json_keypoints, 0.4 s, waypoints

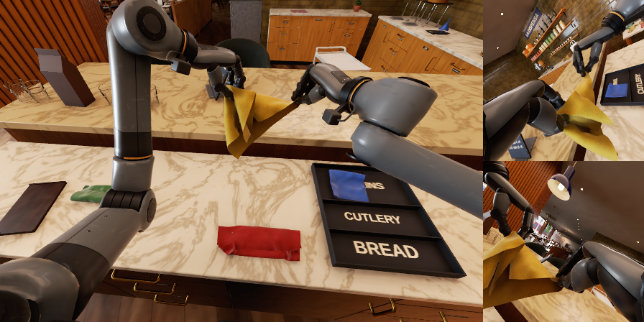R 590 -88 411, 53 37 -76, 73 26 63, 0, tips 14 41 124, 24 48 124, 6 50 125, -13 48 121. L 578 74 418, 20 -22 -95, -64 70 -30, 0, tips 18 -43 121, 24 -57 124, 6 -58 124, -13 -54 121. Base. Head 6 46. Camera 130 8 644, 69 7 -72, 10 -100 0
{"right": {"points": [526.7, -132.9, 503.1, 582.5, -90.8, 405.0, 597.1, -85.6, 417.6], "thumb": [13.9, 41.1, 123.9], "index": [23.5, 47.7, 124.0], "middle": [5.6, 49.6, 125.4], "ring": [-12.6, 47.7, 120.5]}, "left": {"points": [553.8, 100.9, 532.5, 571.9, 81.3, 415.1, 584.7, 67.3, 421.1], "thumb": [17.5, -43.2, 120.6], "index": [24.4, -57.2, 123.8], "middle": [5.6, -57.7, 123.6], "ring": [-13.2, -53.8, 120.9]}, "base": [0.0, 0.0, 0.000], "head": [0.098, 0.799]}

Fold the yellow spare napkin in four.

{"right": {"points": [529.6, -123.6, 514.0, 580.8, -94.1, 409.1, 595.3, -86.0, 420.3], "thumb": [20.6, 72.3, 109.1], "index": [21.8, 31.2, 116.1], "middle": [5.6, 38.9, 120.0], "ring": [-12.1, 47.7, 120.5]}, "left": {"points": [556.2, 101.8, 513.4, 574.1, 82.3, 396.0, 587.0, 68.3, 402.0], "thumb": [20.5, -61.9, 111.6], "index": [23.4, -43.9, 118.3], "middle": [5.6, -51.0, 120.5], "ring": [-13.2, -53.6, 120.8]}}
